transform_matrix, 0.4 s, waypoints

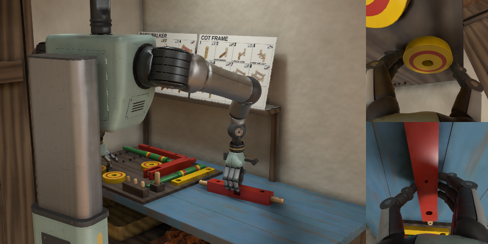R 617 -197 48, 1 -1 -100, -100 3 -1, 40, tips 0 -29 144, 23 28 146, 0 28 146, -23 28 146. L 497 458 43, 26 31 -91, -75 66 1, 98, tips 0 59 145, 23 -53 147, 0 -56 146, -23 -102 129. Base. Camera -1015 -947 731, 83 51 -23, 53 -85 0
right matrix: -0.028 -1.000 0.011 0.617 -1.000 0.028 -0.009 -0.197 0.009 -0.011 -1.000 0.048; gripper: 0.040; thumb: 0.000 -0.029 0.144; index: 0.023 0.028 0.146; middle: 0.000 0.028 0.146; ring: -0.023 0.028 0.146
left matrix: -0.610 -0.748 0.261 0.497 -0.682 0.663 0.308 0.458 -0.403 0.010 -0.915 0.043; gripper: 0.098; thumb: 0.000 0.059 0.145; index: 0.023 -0.053 0.147; middle: 0.000 -0.056 0.146; ring: -0.023 -0.102 0.129
base: 0.000 0.000 0.000

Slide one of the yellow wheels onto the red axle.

right matrix: -0.028 -1.000 0.012 0.617 -1.000 0.028 -0.009 -0.197 0.009 -0.012 -1.000 0.048; gripper: 0.025; thumb: 0.000 -0.005 0.137; index: 0.023 0.014 0.143; middle: 0.000 0.014 0.143; ring: -0.023 0.014 0.143
left matrix: -0.610 -0.748 0.261 0.497 -0.682 0.663 0.308 0.458 -0.404 0.010 -0.915 0.043; gripper: 0.077; thumb: 0.000 0.028 0.143; index: 0.023 -0.030 0.146; middle: 0.000 -0.032 0.146; ring: -0.023 -0.093 0.137
